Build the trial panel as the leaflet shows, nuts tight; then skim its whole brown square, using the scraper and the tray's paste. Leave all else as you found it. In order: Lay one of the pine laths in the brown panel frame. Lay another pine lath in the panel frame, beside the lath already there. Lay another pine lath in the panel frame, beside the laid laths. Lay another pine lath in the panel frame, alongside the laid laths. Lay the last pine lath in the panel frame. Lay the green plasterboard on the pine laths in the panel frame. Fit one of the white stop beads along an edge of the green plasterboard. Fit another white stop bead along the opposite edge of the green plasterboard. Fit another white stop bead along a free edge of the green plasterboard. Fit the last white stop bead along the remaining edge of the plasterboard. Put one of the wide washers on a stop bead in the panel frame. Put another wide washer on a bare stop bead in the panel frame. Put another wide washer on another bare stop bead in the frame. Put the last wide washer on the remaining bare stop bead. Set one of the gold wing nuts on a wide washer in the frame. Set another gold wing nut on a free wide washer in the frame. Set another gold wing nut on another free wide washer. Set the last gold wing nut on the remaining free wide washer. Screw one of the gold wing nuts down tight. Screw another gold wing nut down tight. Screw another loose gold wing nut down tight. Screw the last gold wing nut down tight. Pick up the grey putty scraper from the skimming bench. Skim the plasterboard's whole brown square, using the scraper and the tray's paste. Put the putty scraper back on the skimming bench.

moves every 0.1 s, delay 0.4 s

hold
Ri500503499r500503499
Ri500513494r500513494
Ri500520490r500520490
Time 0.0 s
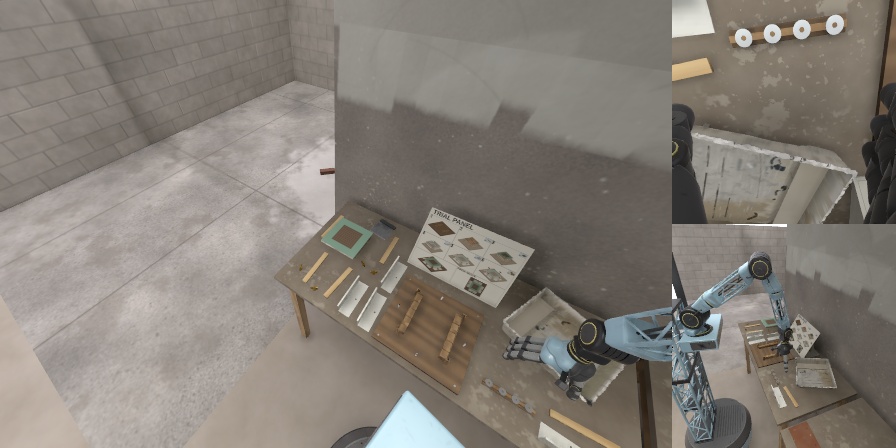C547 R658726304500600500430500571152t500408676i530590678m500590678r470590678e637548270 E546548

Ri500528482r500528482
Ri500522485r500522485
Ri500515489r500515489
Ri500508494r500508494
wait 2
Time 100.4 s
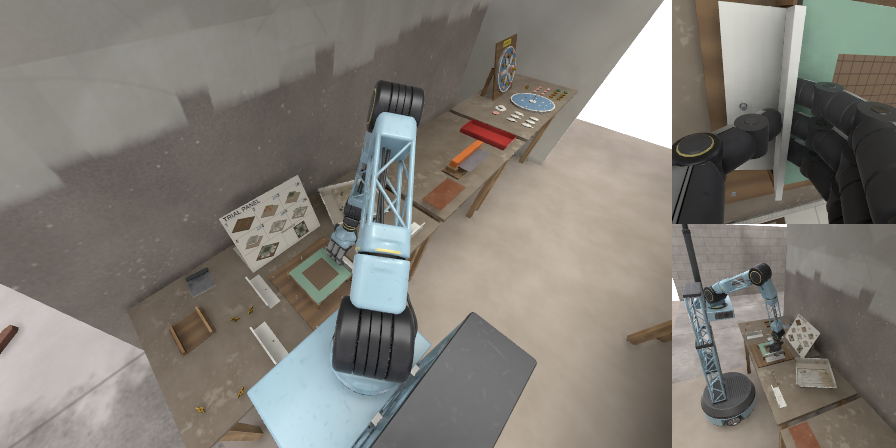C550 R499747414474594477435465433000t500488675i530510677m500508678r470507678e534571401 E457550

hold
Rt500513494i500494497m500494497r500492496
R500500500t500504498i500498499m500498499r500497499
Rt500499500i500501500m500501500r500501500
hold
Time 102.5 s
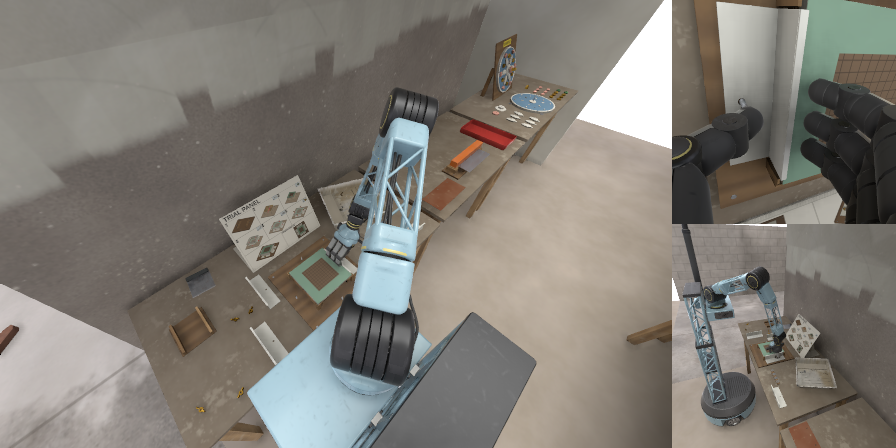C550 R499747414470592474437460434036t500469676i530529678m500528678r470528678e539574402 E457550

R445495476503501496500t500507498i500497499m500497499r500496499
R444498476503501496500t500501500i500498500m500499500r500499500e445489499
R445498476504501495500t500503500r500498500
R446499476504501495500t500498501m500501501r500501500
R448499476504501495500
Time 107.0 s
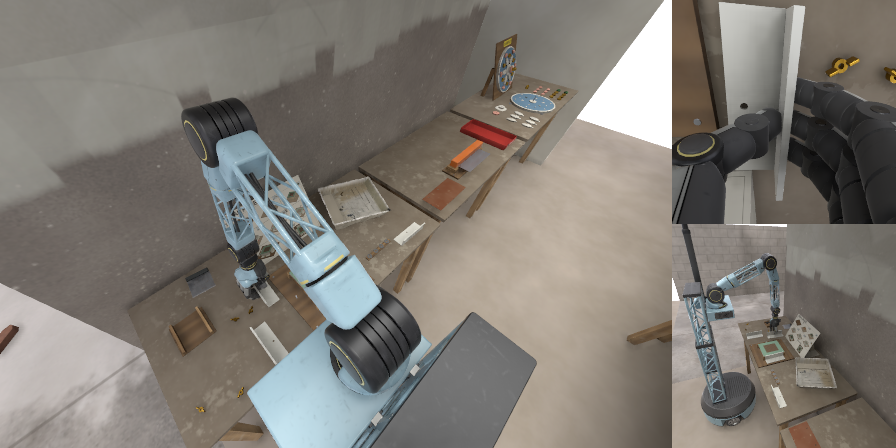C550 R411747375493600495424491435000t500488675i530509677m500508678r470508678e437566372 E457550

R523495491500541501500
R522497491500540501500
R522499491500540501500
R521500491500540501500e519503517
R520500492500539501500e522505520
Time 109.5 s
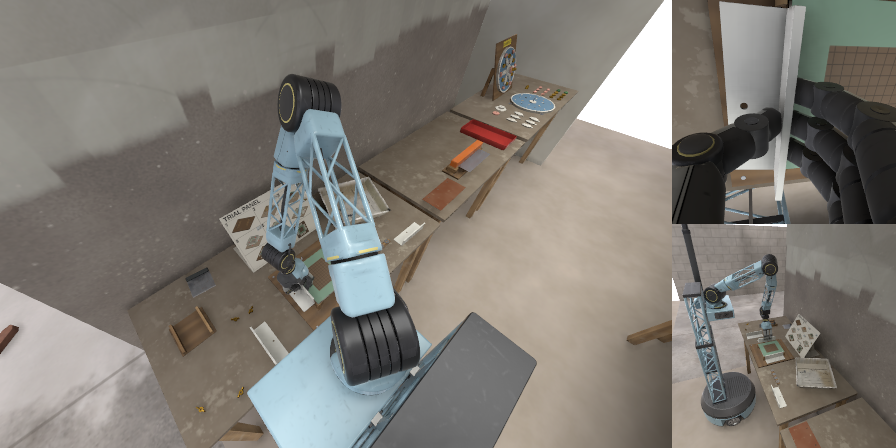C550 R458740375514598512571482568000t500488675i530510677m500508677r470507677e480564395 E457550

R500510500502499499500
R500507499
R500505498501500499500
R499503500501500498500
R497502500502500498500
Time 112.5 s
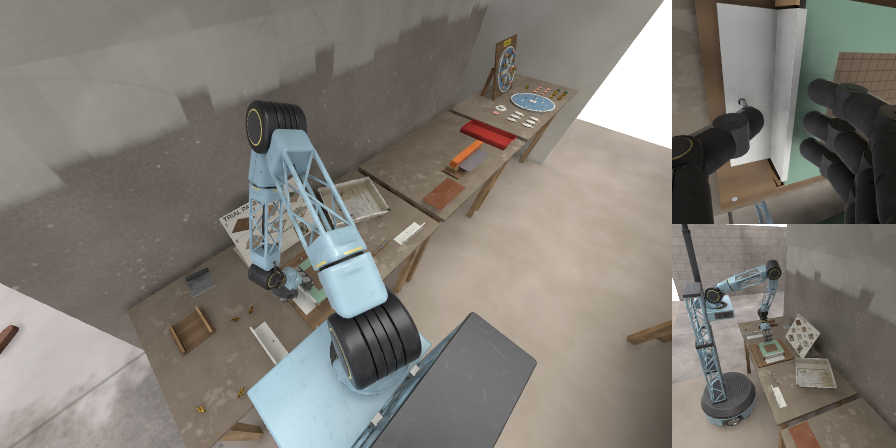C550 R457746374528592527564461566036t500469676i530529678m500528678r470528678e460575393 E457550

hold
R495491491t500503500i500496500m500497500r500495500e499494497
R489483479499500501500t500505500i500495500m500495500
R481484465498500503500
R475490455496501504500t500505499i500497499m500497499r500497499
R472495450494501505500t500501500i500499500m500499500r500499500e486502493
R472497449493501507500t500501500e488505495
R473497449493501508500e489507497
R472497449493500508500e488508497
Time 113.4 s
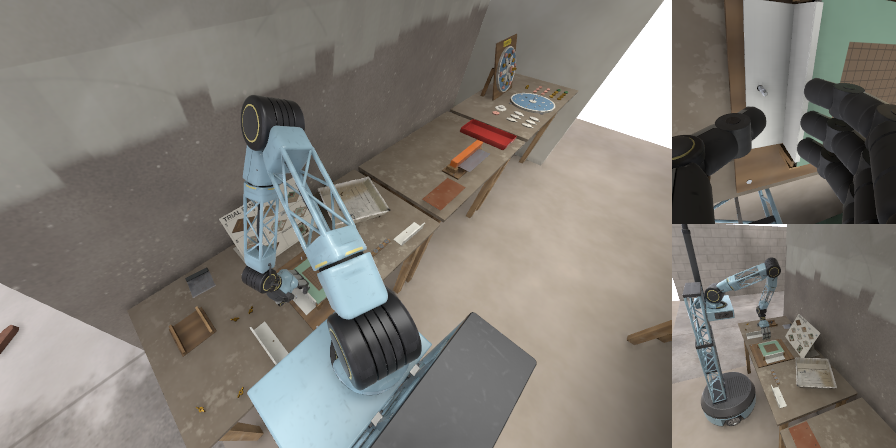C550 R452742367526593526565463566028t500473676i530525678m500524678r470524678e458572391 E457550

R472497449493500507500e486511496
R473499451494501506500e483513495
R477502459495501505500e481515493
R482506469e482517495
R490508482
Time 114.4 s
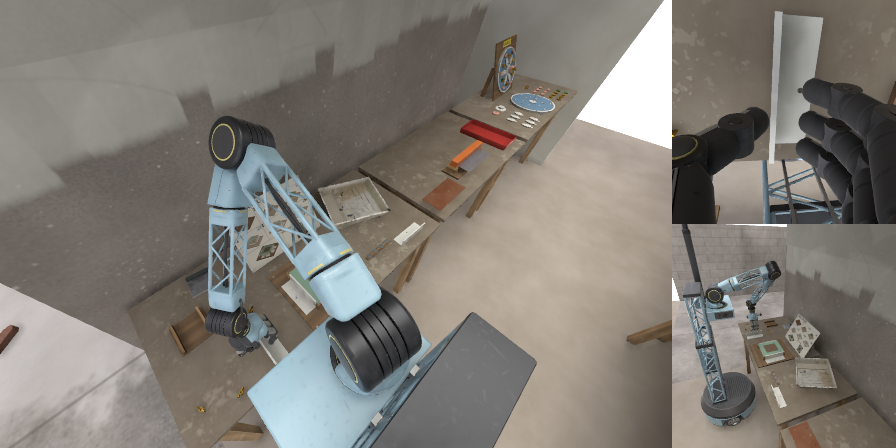C550 R427742321509599510571487569026t500474676i530524678m500524678r470523678e440583384 E457550

R500512501500501500500t500503500i500496500m500497500r500496500
R499525501499502499500t500504500i500494500m500495500r500494500
R499530500t500504500
R499526500t500504500i500494500m500495500r500494500
R501516500t500504500i500494500m500495500r500494500
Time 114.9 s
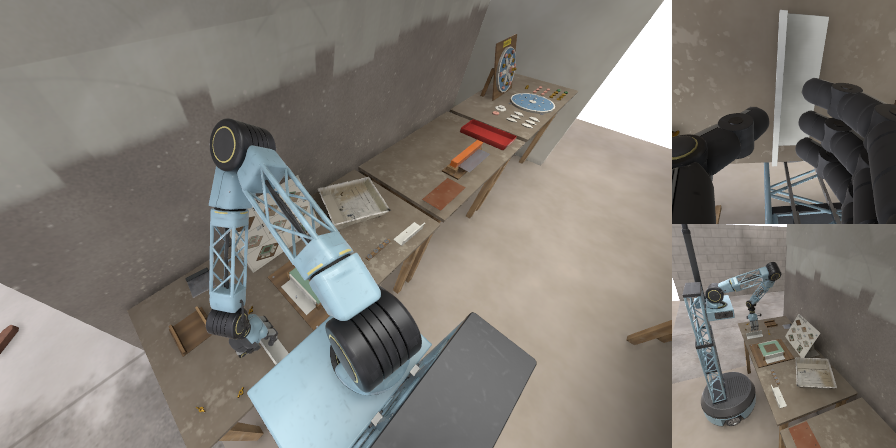C550 R427742321508599509571488569026t500474676i530524678m500524678r470523678e441583385 E457550

R500507500t500504500i500494500m500495500r500494500
Rt500504500i500494499m500495500r500494499
Rt500504500i500494499m500495500r500494499
Rt500504500i500494500m500495500r500494500
Rt500504500m500495500
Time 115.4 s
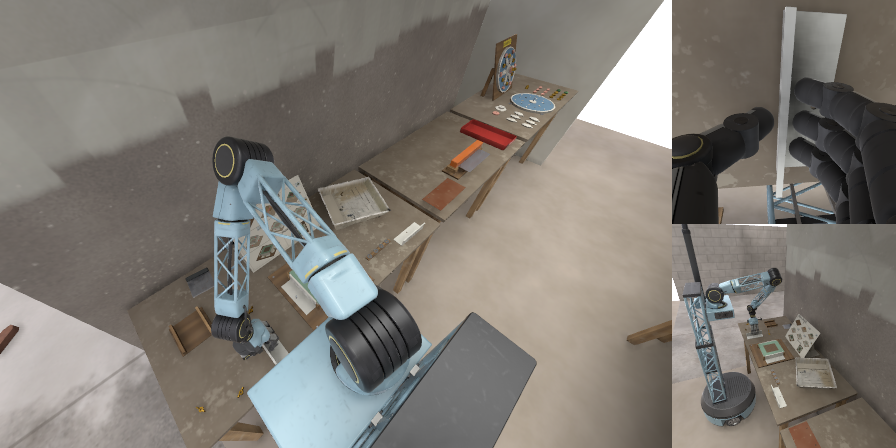C550 R427754321509599508572488568015t500479676i530516678m500517678r470516679e437595386 E457550

Rt500504500m500495500
Rt500503499i500499499m500499499r500498499
Rt500510496i500495497m500496498r500495497
Rt500516492i500491495m500493496r500491495
Rt500517491i500490495m500492496r500491495
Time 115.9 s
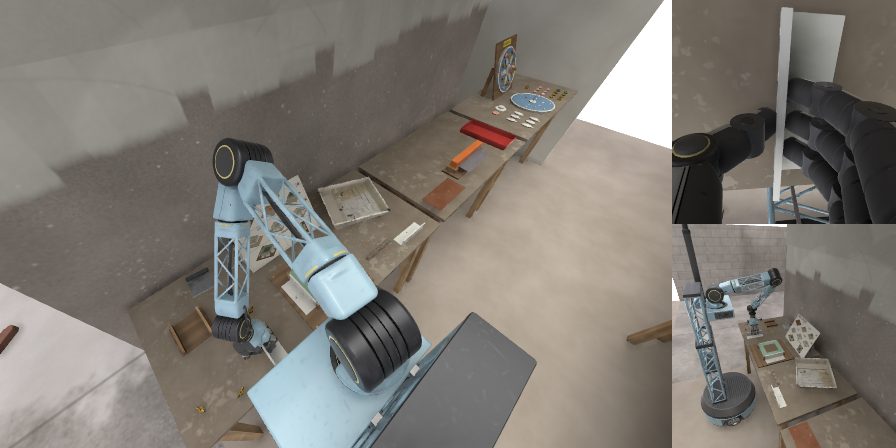C550 R427755321509599508572488568003t500484676i530509678m500510678r470508678e437596386 E457550

R501498500t500517492i500490496m500492497r500490496
R501494500
R500483500i500490496
R501470501500501500500e511471499
R507457506500506501500e525458503
R516452512500513501500e537451506
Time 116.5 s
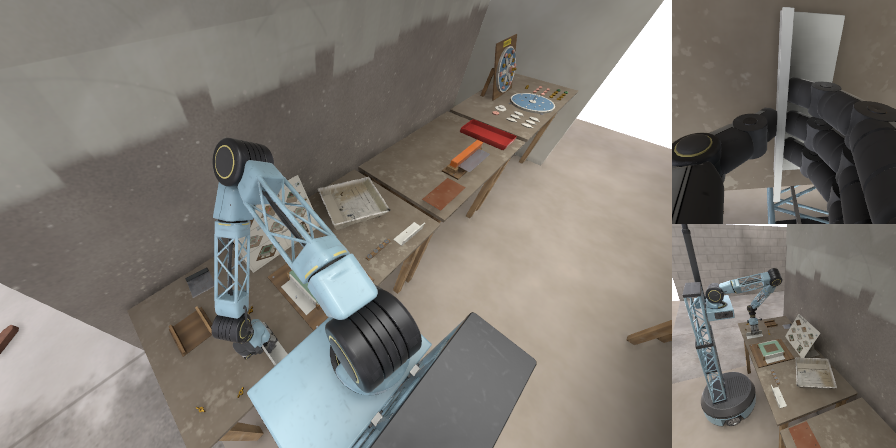C550 R427754321509599508572488568000t500487675i530508677m500508677r470507678e437595386 E457550

R528461522499519501500e549457512
R538474529499524501500e558468519
R543488537499528501500e553468513
R545496542499532501500e538462498
R544499545499535501500e529460489
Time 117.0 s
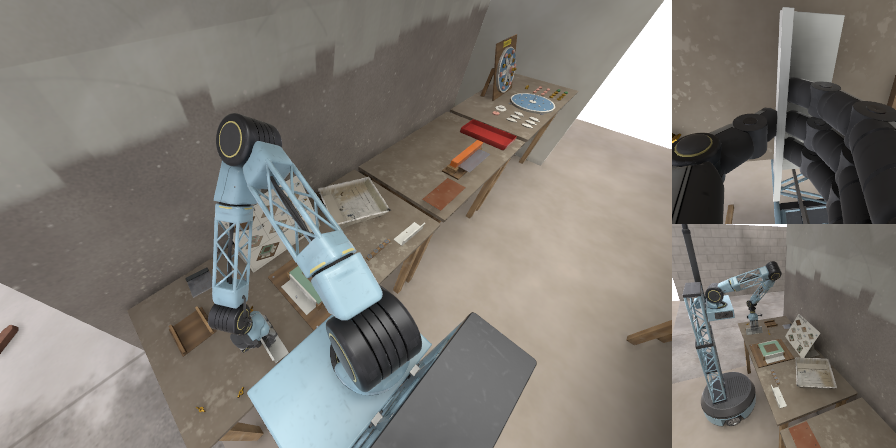C550 R431735324509599507580489559000t500487675i530507678m500507677r470507678e452574388 E457550

R544499547500537502500e527464489
R547500548500537502500e531472493
R552500545500536502500e536479497
R555499540501535501500e541485501
R557499535501533501500e544489503
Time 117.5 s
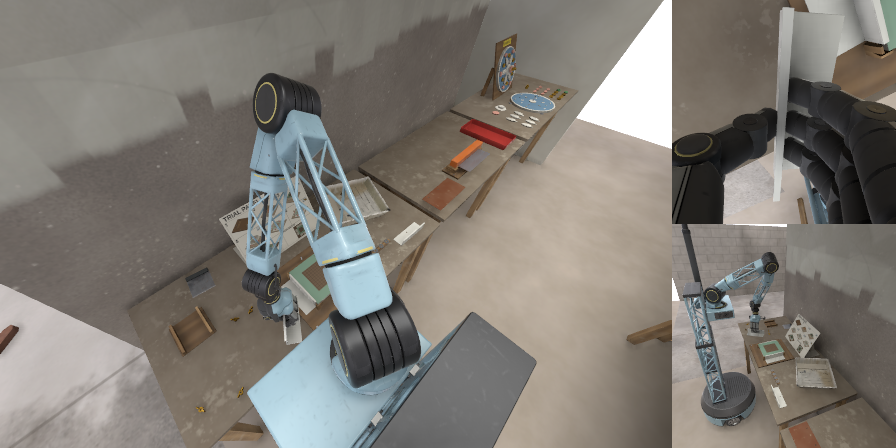C550 R451731342508600501599492514000t500487675i530507678m500507677r470507678e471560390 E457550

R557501531501530501500e545494505
R556505527501526501500e544499506
R544513521501519500500e538511512
R529522516501512500500e531523517
R513521510e518522515
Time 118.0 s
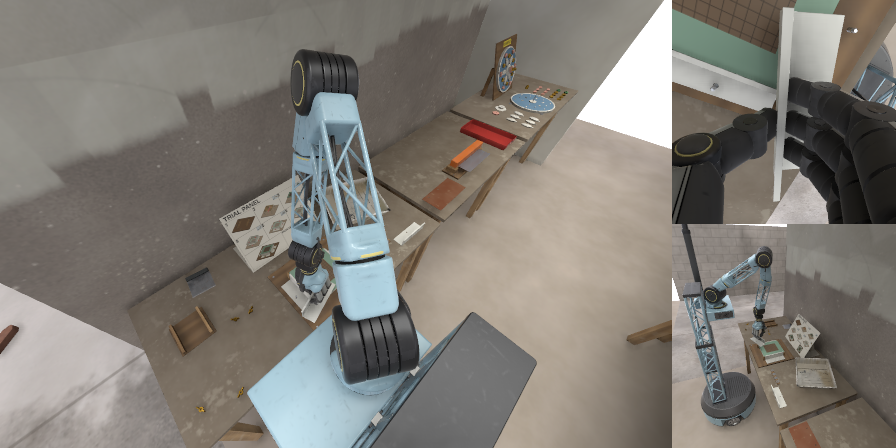C550 R481731366503600497584496447000t500487675i530507678m500507677r470507678e497549390 E457550

R504513503e507515509
R500505500501500499500e501506504
Re499502502
Rm500493497r500489495
hold
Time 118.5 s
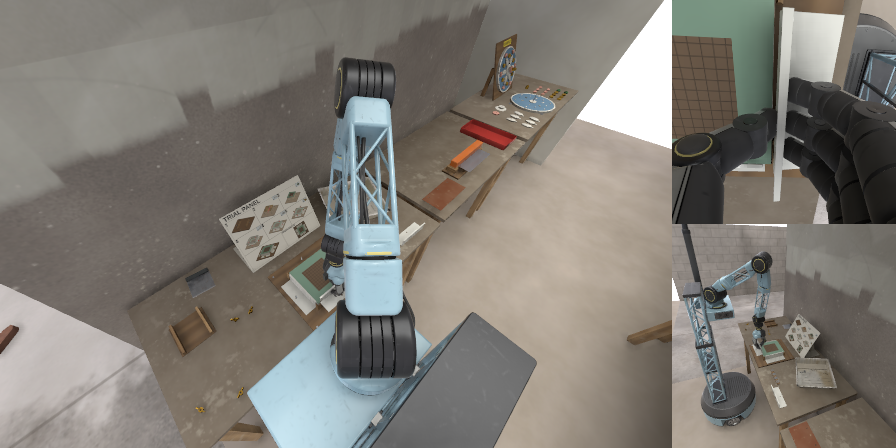C550 R497738374501600497569497427000t500487675i530507678m500507677r470507678e510556395 E457550

hold
R500503500
R500508502500499500500
R500511501501499500500
R501510500502499501500
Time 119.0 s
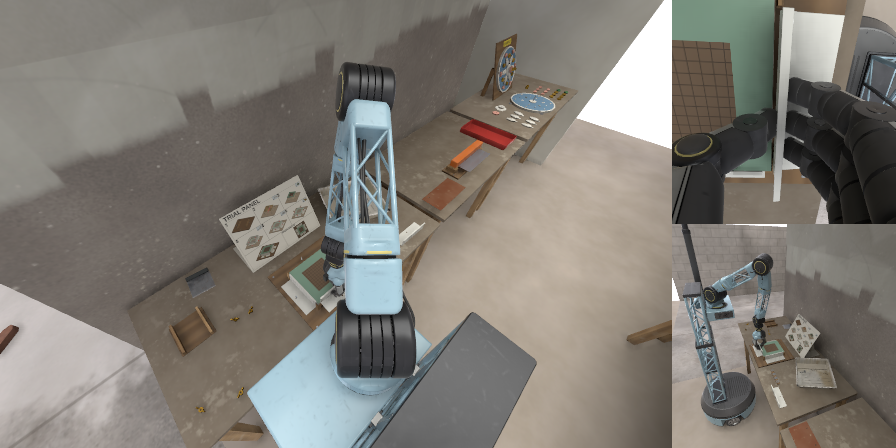C550 R497740374502600498569497427000t500487675i530507678m500507677r470507678e510558397 E457550

R501508500
R502506500
R500504500501500501500
R499502498502500502500
R502502496504500504500
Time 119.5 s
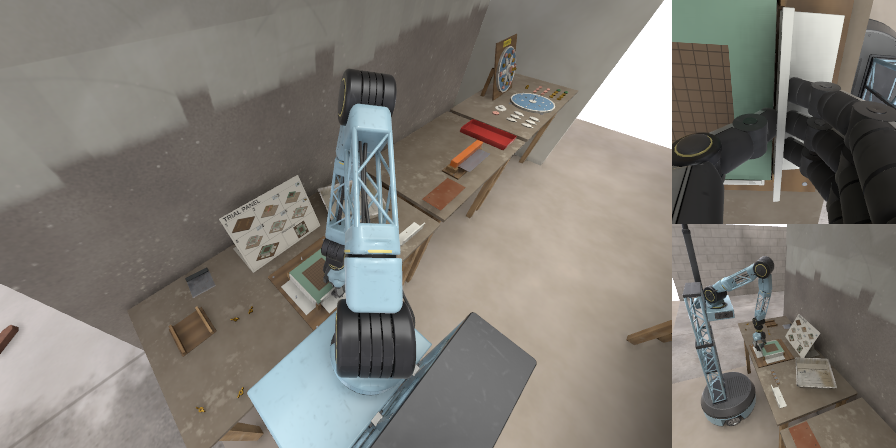C550 R497744374501600500570499428000t500487675i530507678m500507677r470507678e514564400 E457550

R504502496506500506500
R505502496507500507500e557519500
R505502496508500508500e559523498
R503501496507500507500e544518498
Re522510499
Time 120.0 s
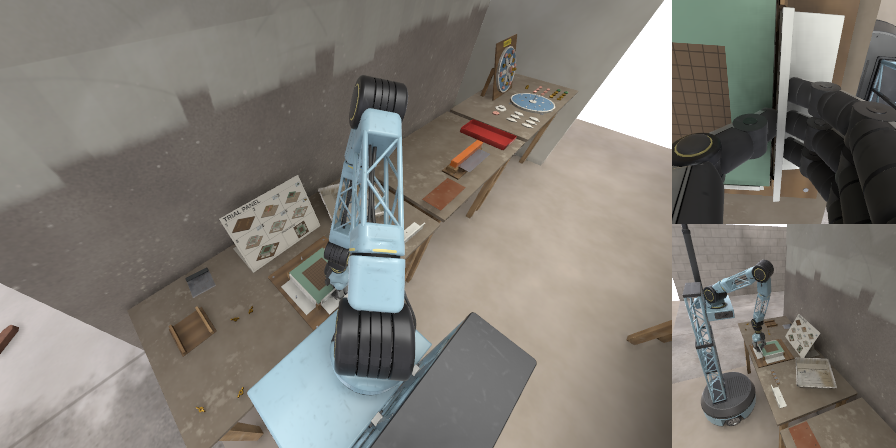C550 R498746374497600504570505428000t500487675i530507678m500507677r470507678e527569402 E457550

hold
hold
Rt500514494i500491496m500495498r500491496
R501500500t500506497i500496498m500498499r500496498
Rt500499500i500501500m500501500r500501500
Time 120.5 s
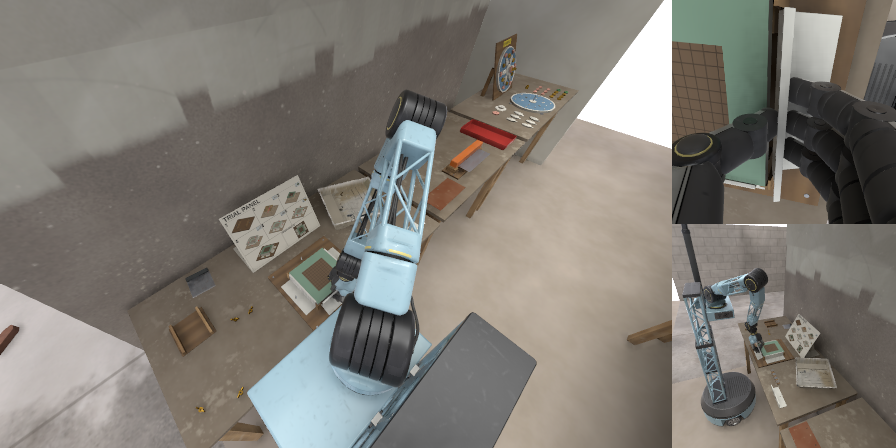C550 R498747373488598514569519430000t500487675i530508678m500508677r470507678e543575401 E457550

hold
Rt500499500i500501500m500501500r500501500
hold
Rt500498500i500502500m500502500r500502500
Rt500493500i500508500m500507500r500507500
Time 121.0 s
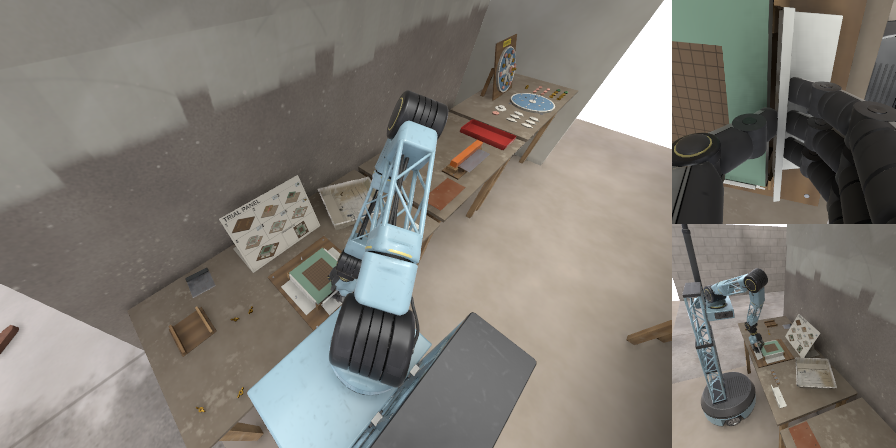C550 R499747373487598514568519430000t500485675i530509678m500509678r470508678e544576401 E457550

Rt500488500i500512500m500511500r500513500
Rt500485500i500514500m500514500r500515500
Rt500485500i500513500m500514500r500514500
Rt500488500
Rt500495500
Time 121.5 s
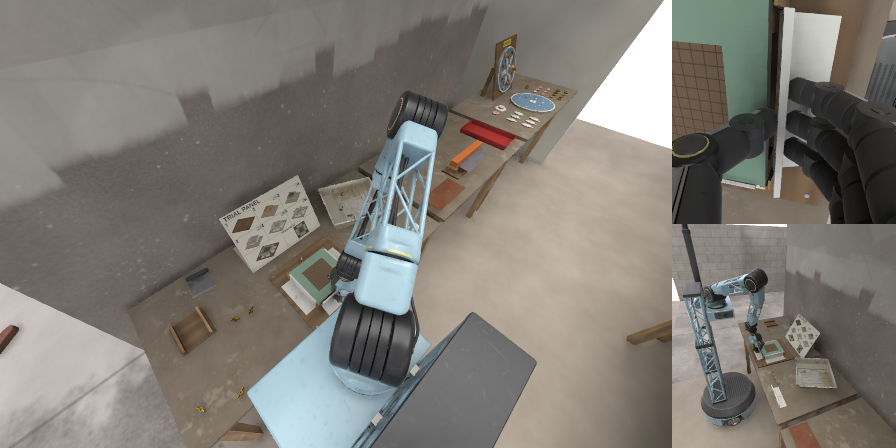C550 R499747373487598514568519430005t500483675i530512678m500511678r470511678e544576401 E457550

Rt500501500
Rt500504500
hold
hold
hold
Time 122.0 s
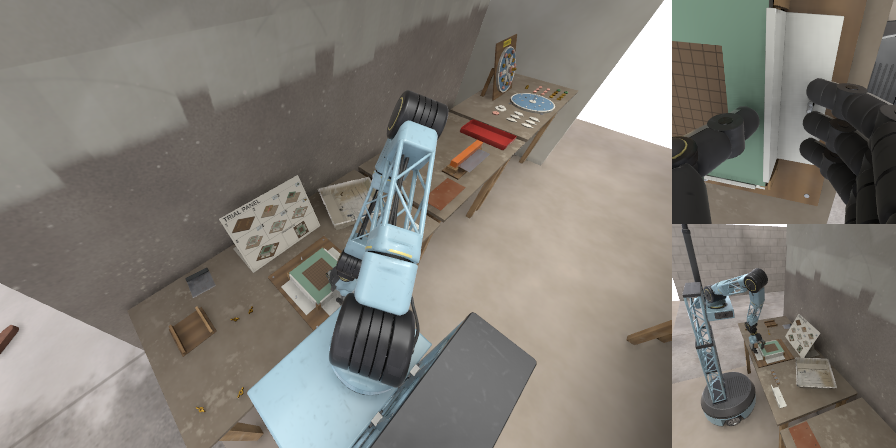C550 R499747373487598514569519430040t500465676i530528678m500528678r470528678e544576401 E457550

R510490508500497500500i500499500r500499500
R521482518499492499500t500503500i500495500m500496500r500495500
R535484531499482498500t500504500
R543492538498472498500t500504500
R548497542498464497500t500500501i500499500m500501500r500499500
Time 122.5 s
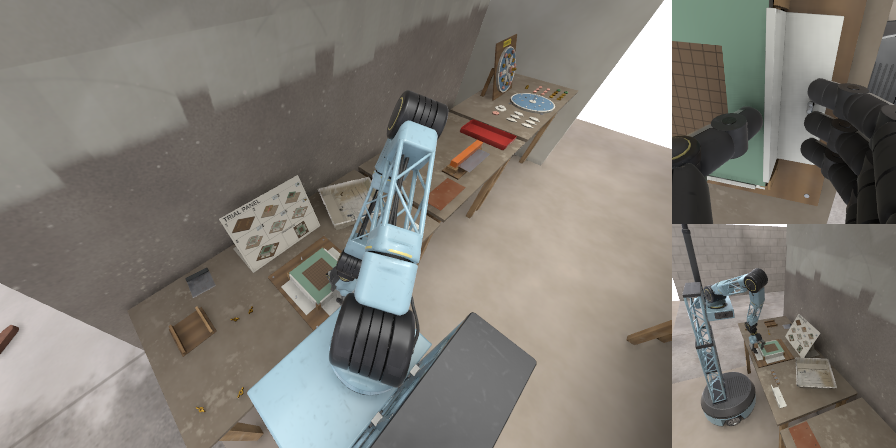C550 R499747373487598514569519430036t500469676i530528678m500529678r470528678e544576401 E457550

R548498541498460496500t500504499i500498499m500498500r500497499
R544498538499459495500t500501500i500499500m500499500r500499500
R540498536499459495500t500502500m500499500
R538498534500459495500t500505499i500497500m500498500r500498500
R538498533501459496500t500499500i500501500m500501500r500501500
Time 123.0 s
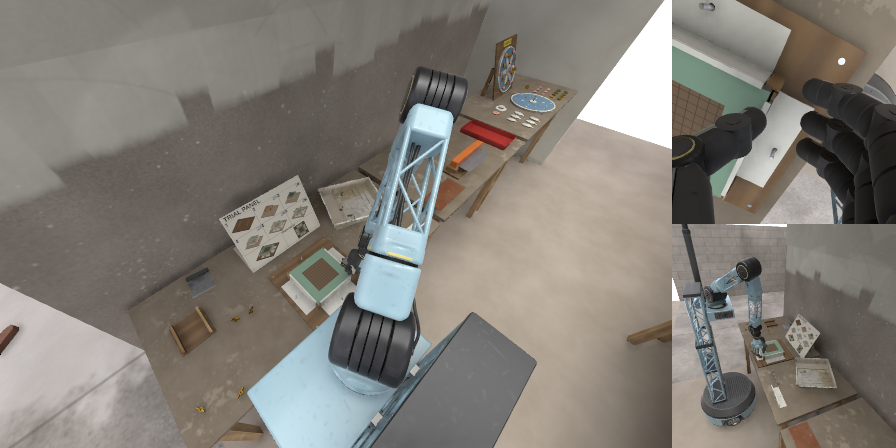C550 R519741390487599505593515467030t500472676i530524678m500526678r470524678e546559392 E457550

R536498531502459496500t500500501i500501500m500499500
R535499531502459496500e517505496
R535499530503459496500e521506495
R535499530503459496500e527507493
R536498530504459497500e533509490
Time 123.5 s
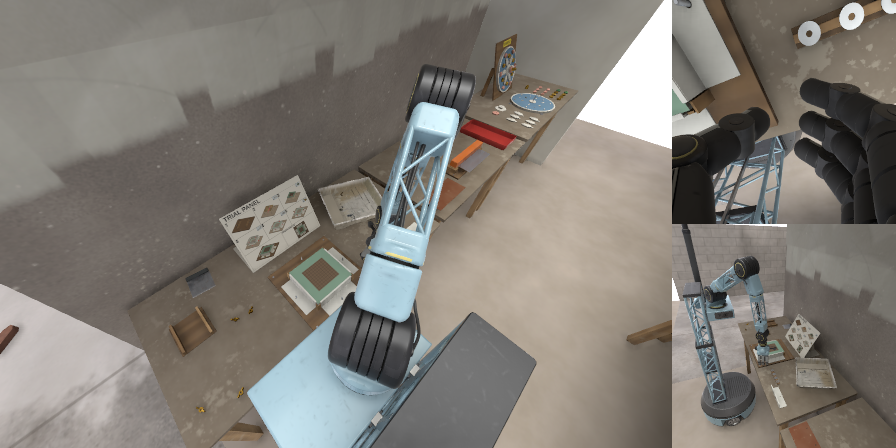C550 R540740408493600497591507540026t500475675i530522678m500524678r470522678e549557390 E457550

R536499531504459498500
R537498531504460499500
R537499530504461499500
R537498530505463500500
R536499530504465501500
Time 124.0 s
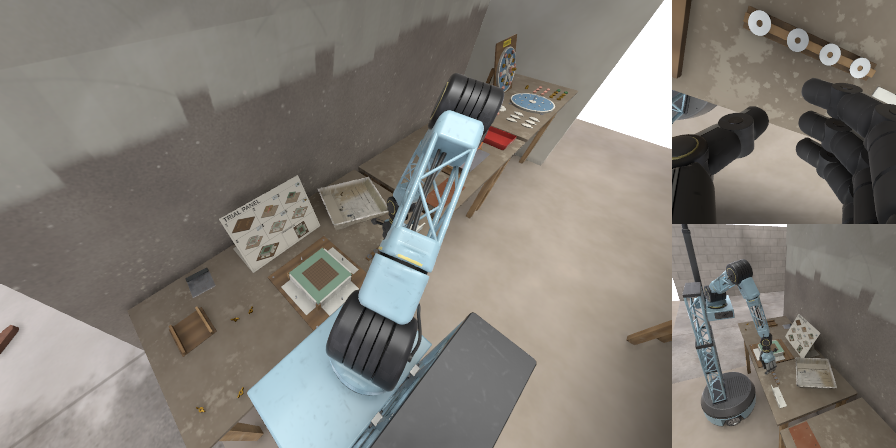C550 R561740426500600501532499595026t500474676i530523678m500523678r470524678e567562384 E457550

R537499530504468501500e552533471
R537499531504470501500e547537473
R537499531503472501500
R535502529503476501500
R530507526502482501500
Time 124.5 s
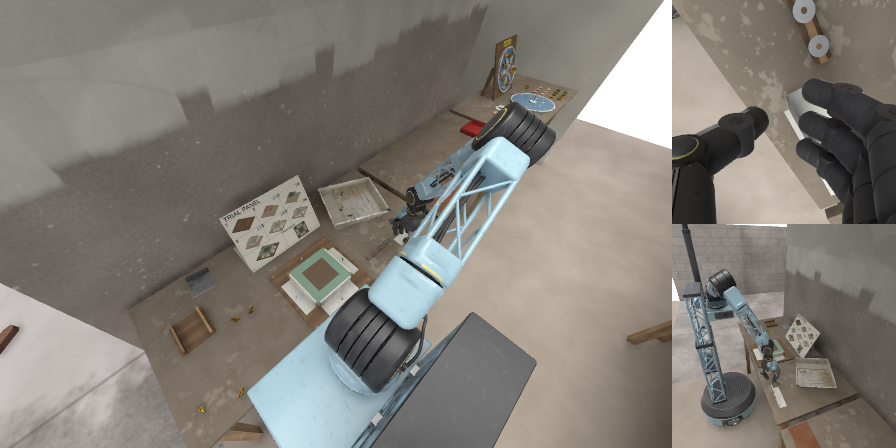C550 R580739442497600507467493594026t500474676i530523678m500523678r470524678e594575372 E457550

R519509516502490501500
R507508507501496500500
hold
R499501500
hold
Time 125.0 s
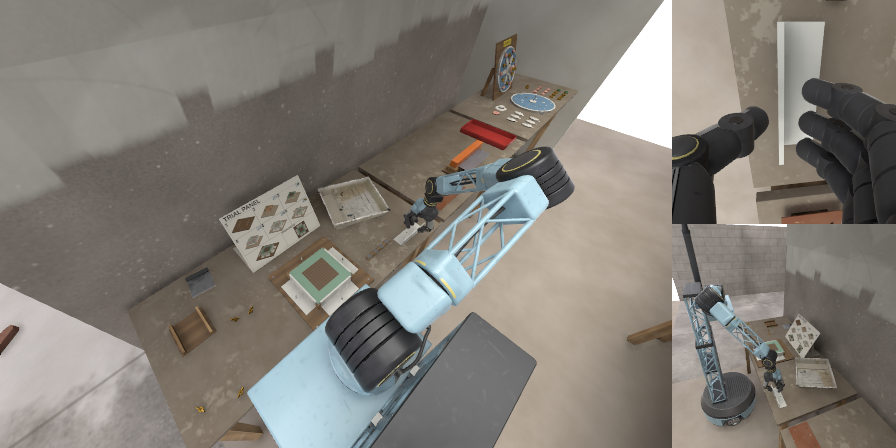C550 R595740455492599508436489576026t500474676i530523678m500523678r470524678e607591365 E457550

hold
hold
hold
hold
R499499500
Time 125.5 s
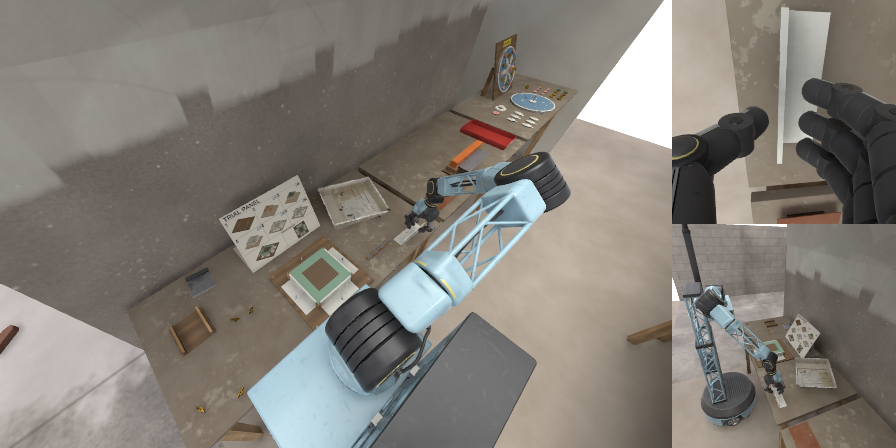C550 R596742456492599509435488575026t500474676i530523678m500523678r470524678e608595365 E457550

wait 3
R499513500500499500500t500504499i500498500m500498500r500497500e503512500
R497526500t500506499i500495500m500496500r500495500
R497532500501499501500
R499527501t500505500i500495500m500496500r500495500
R500517499t500505500i500495500m500496500r500495500
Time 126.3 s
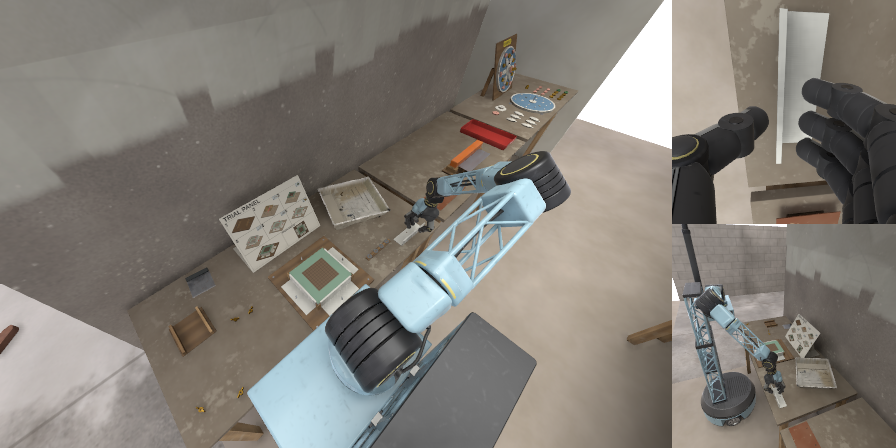C550 R596742456492599509435488575026t500474676i530523678m500523678r470524678e608596365 E457550

R500507499t500504500i500495500m500496500r500495500
Rt500505500i500495500m500496500r500495500
Rt500505500i500495500m500496500r500495500
Ri500495500m500496500r500495500
R500500500t500505500i500495500m500496500r500495500
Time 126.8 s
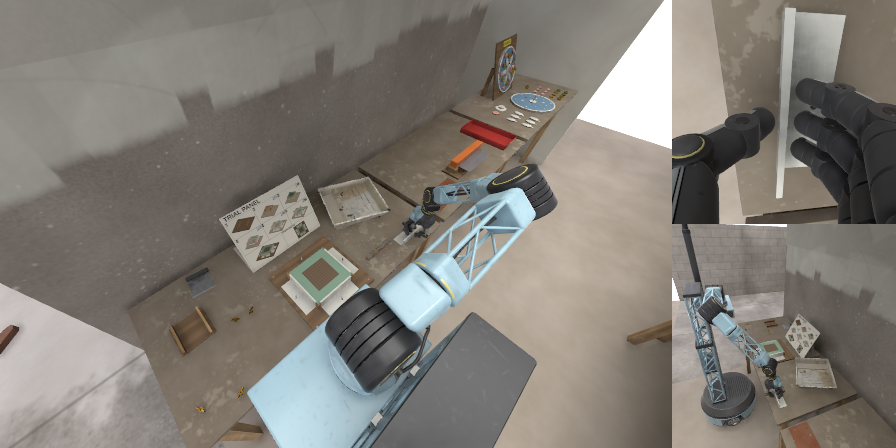C550 R595755456491599509434487574015t500480676i530518678m500519678r470517678e608605367 E457550

Rt500505500i500495500m500496500r500495500
Rt500499500i500499500m500496500r500499500
Rt500499500m500496501
Ri500500499m500496500
Rt500509497i500495498m500499499r500495498
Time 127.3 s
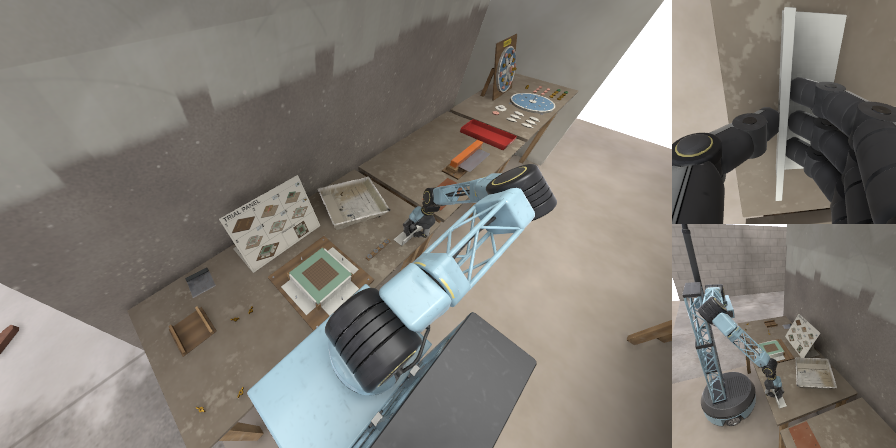C550 R595755456491599510434487574003t500486676i530511678m500513678r470511678e608605367 E457550

Rt500516493i500491497m500496497r500491497
Rt500521490i500489496m500493496r500489496
R500500500m500492496
hold
Rr500489495
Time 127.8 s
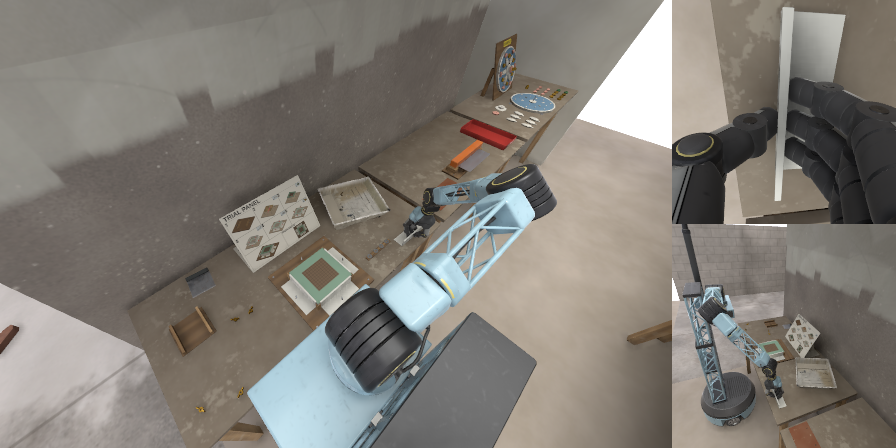C550 R595755456491599510434487574000t500488676i530509678m500510678r470509678e608605368 E457550

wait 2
R500498500
R500494500
R500482500
R498469499
R491456497e498465492
R481451494499500499500e495459491
R465459489e488457497
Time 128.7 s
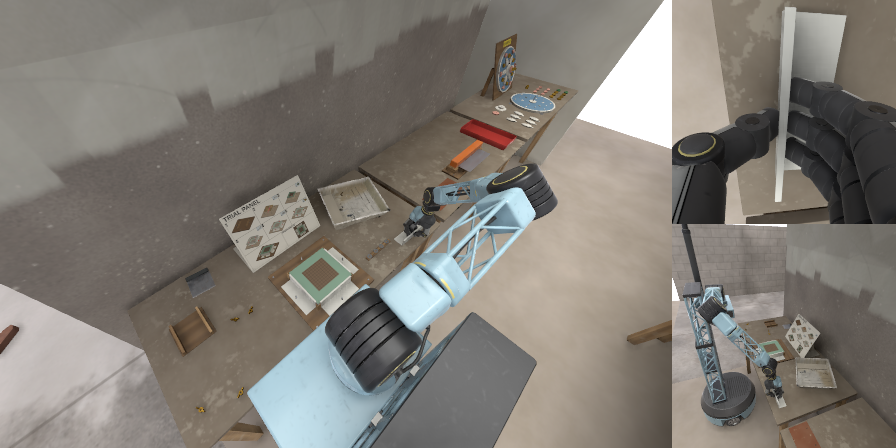C550 R595754456491599510434487574000t500488675i530509678m500509677r470509678e608604367 E457550

R450473485e480461506
R440487482498499500500e474467513
R438495482e470473518
R438499482e467477521
R438500482499500499500e464478522
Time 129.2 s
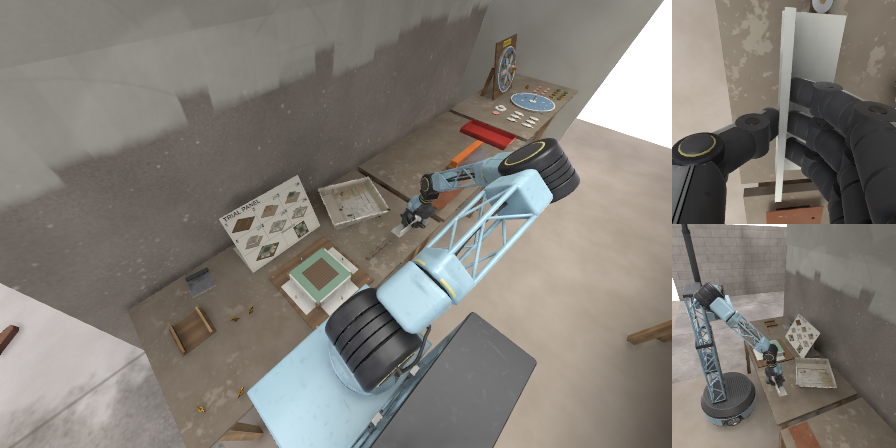C550 R585733453493599509434488574000t500488675i530509678m500509677r470509678e605586364 E457550

R438500481498500499500t500518492i500489496e461481523
R438500481498499499500e458482524
R438499482e455483523
R438499481499499499500e452485523
R438499481498500499500
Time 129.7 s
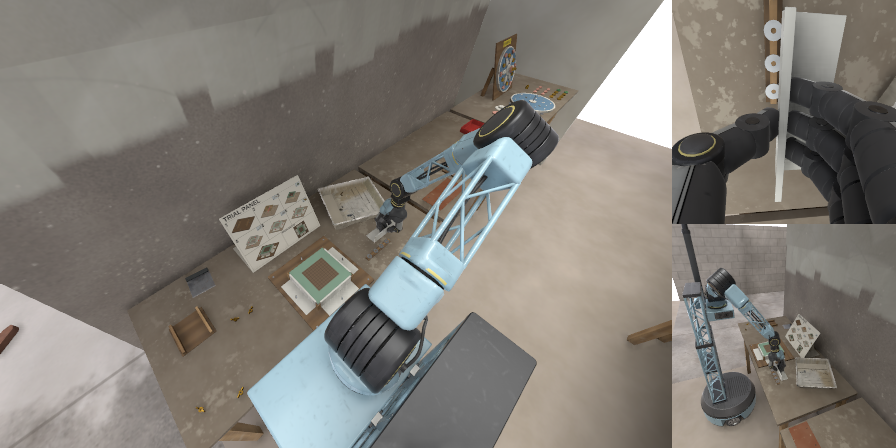C550 R553731443494600508433490574000t500488675i530509678m500509677r470509678e589571374 E457550

R438499482
R439500482
R438500481499499499500e446492516
R438499481i500488495r500490496
R438499481498499499500
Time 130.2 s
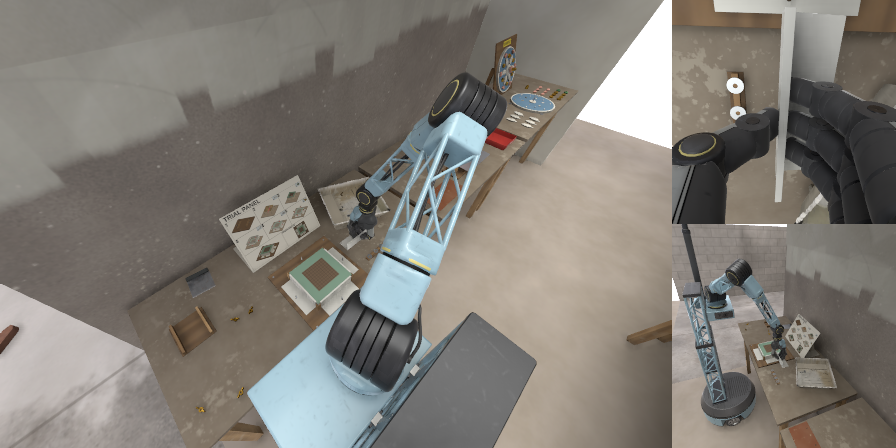C550 R521731433496600505433493574000t500488676i530509678m500509677r470509678e564562386 E457550

R438500481e449498509
R438500481e450500507
R439502481499500500500e449502506
R441505483e451505506
R455515487e457513508
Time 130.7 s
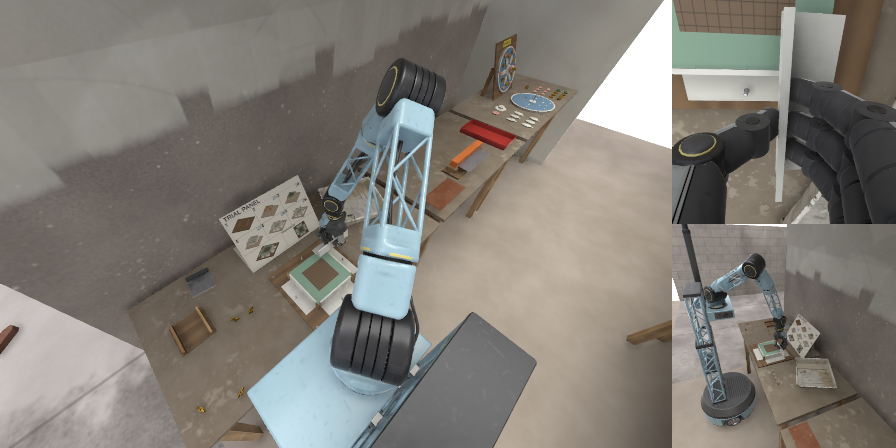C550 R489731424497600503432496573000t500488676i530509678m500509677r470509678e535557394 E457550

R471522491e466518509
R487519495500500500500e480515507
R496511499
hold
hold
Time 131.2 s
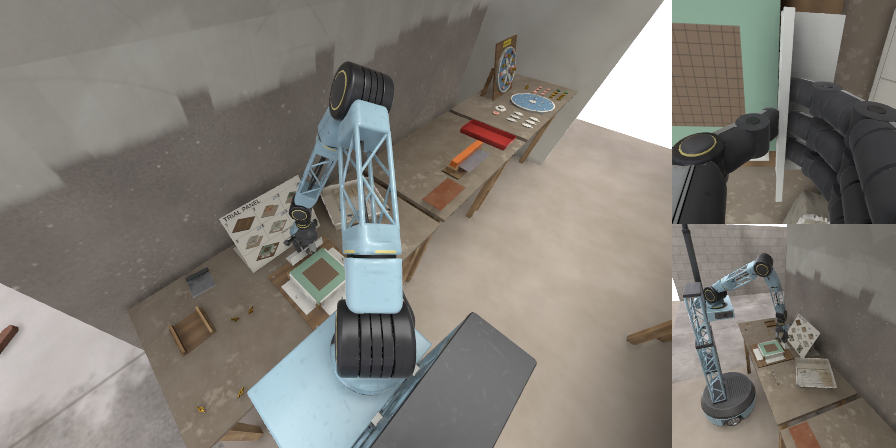C550 R460737415498600502432497573000t500488676i530509678m500509677r470509678e506561399 E457550

hold
hold
R501502499498499499500
R501505498497499499500
R501507498
R500508499499500500500
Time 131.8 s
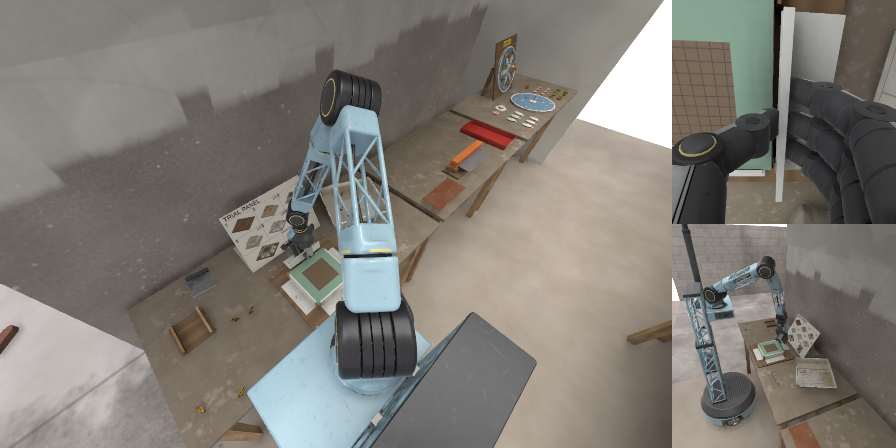C550 R459740414498600502432497573000t500488676i530509678m500509677r470509678e503564400 E457550

R499508500499500499500
R499509500499500499500
R499508500
R499506499499500500500
R500503501499500499500
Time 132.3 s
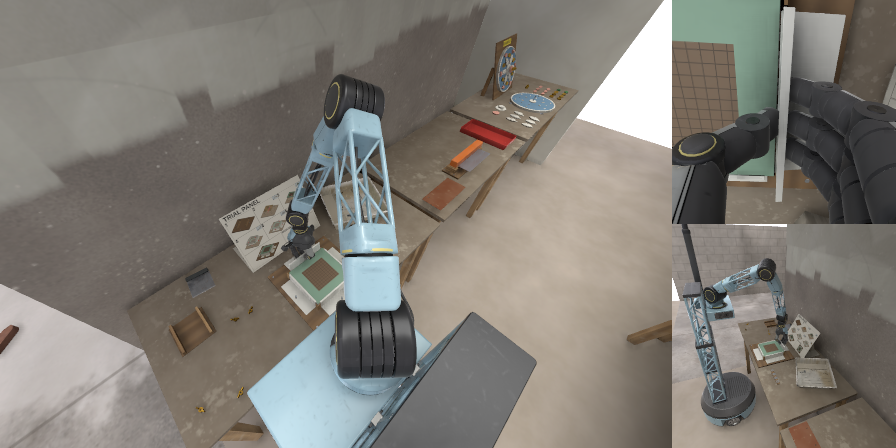C550 R459743414499600499431500572000t500488676i530509678m500509677r470509678e506568402 E457550

R501502503498500498500
R499502504496500496500
R497502503494500494500
R496503504492500492500
R495503504491500492500
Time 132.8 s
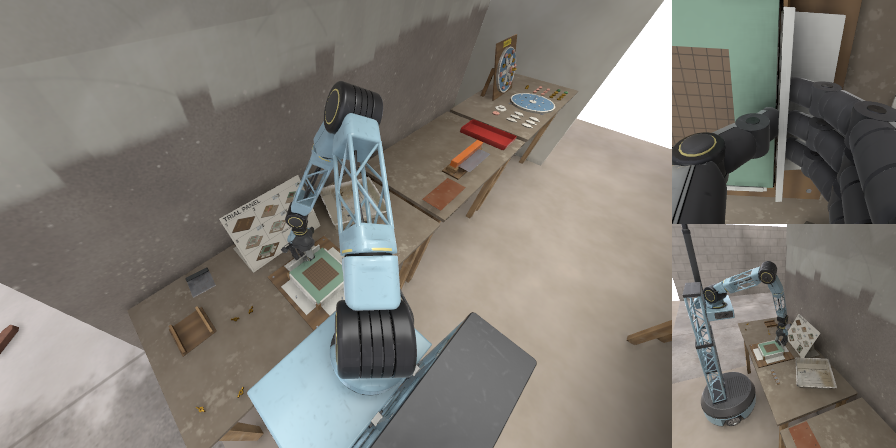C550 R459746414501600497431503572000t500488676i530509678m500509677r470509678e506572404 E457550

R496502502494500495500
hold
hold
hold
R500501500500500500500t500509496i500494497m500496498r500494497
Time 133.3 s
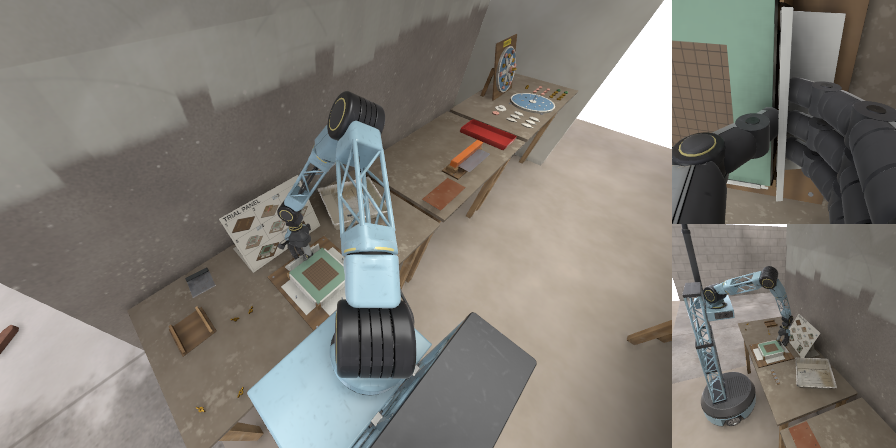C550 R458747416511598486432518571000t500488676i530508678m500509677r470509678e508580407 E457550

Rt500501500i500499500m500499500r500499500
Rt500499500i500501500m500501500r500501500
Rt500499500
Rt500499500i500501500m500501500r500501500
Rt500498500
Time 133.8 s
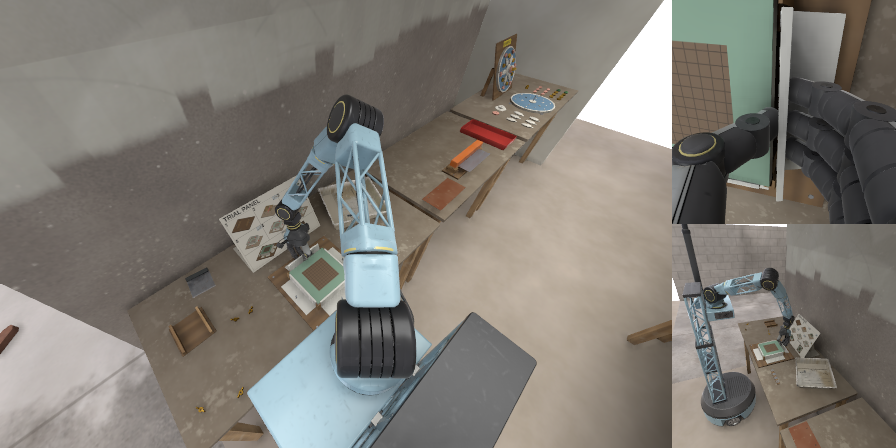C550 R458747416513598484432521571000t500488676i530508678m500509677r470509678e507581407 E457550

Rt500494500i500505500m500505500r500505500
Rt500489500i500510499m500510500r500510499
Rt500485500i500513499m500512500r500512499
Rt500482499i500513499m500513500r500512499
Rt500483499i500510500m500510500r500510500
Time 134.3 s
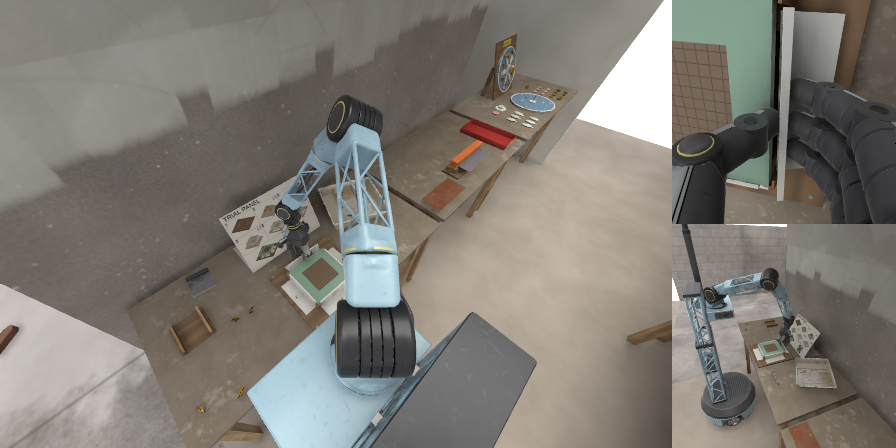C550 R458747416513598484432521571002t500487676i530511679m500512678r470512679e507581407 E457550

Rt500494500m500506500
Rt500500501
Rr500501500
Rt500503500
Rt500502500
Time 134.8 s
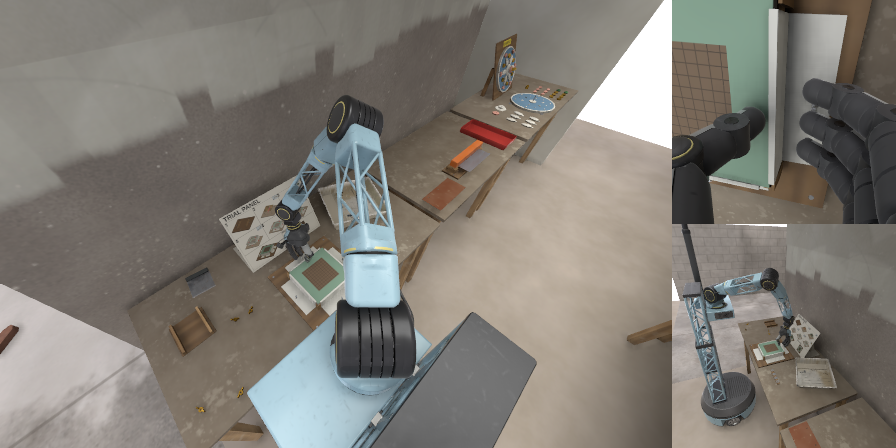C550 R458747416513598484432521571034t500469675i530525678m500526678r470525678e507581407 E457550

hold
hold
R500492500
R500486500e506491497
R500488500
hold
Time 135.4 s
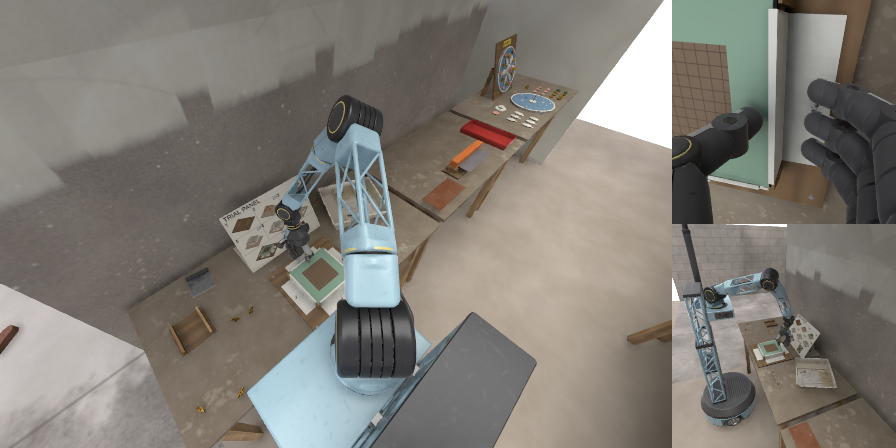C550 R458747416513598484432521571036t500469676i530528678m500528678r470528678e507581407 E457550

hold
hold
Ri500501500r500501500
Rt500491503i500515504m500509503r500513503
Rt500471506i500545504m500529505r500545503
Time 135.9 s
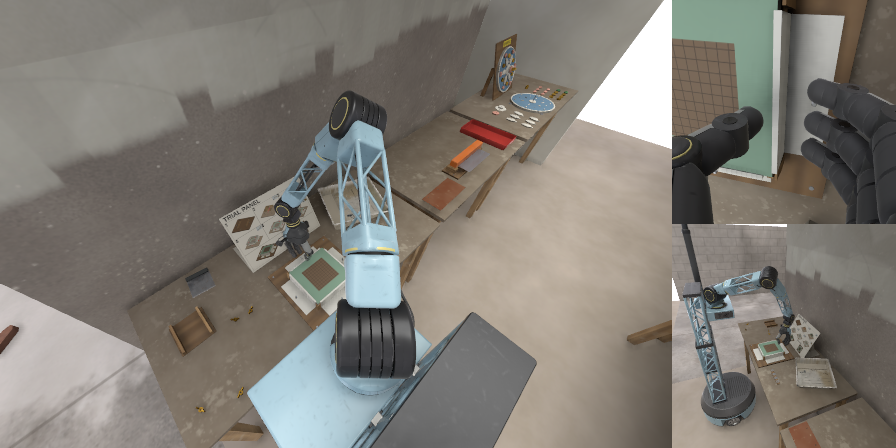C550 R458743416513598484432521571036t500469676i530528678m500528678r470528678e509578406 E457550

Rt500450504i500577491m500549503r500577491
Rt500447498i500573482m500550498r500574483
Rt500463495m500537495r500549481
Rr500519488
Rt500488496i500515489r500510492
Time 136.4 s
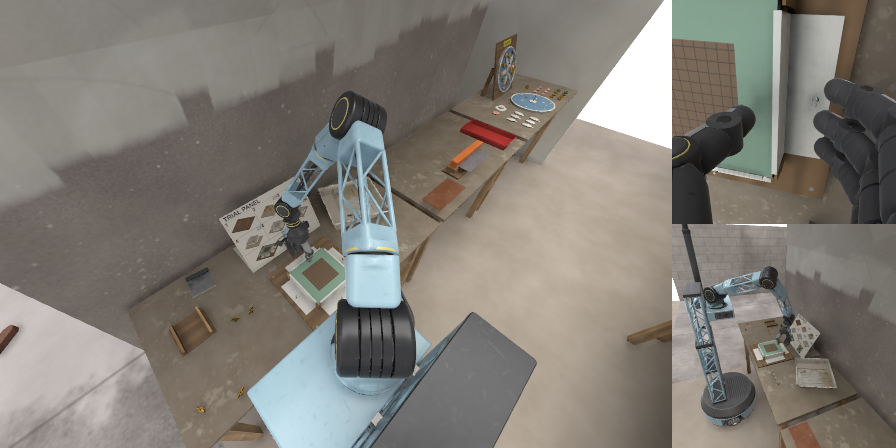C550 R458743416513598484432521571066t500455680i530554683m500545682r470554683e509579407 E457550

Rt500493497r500510491
R502499500t500498498m500499499
R511492501t500505499m500495499
R523485502501500500500t500508500m500492500
R540486504502500501500t500510500m500491500
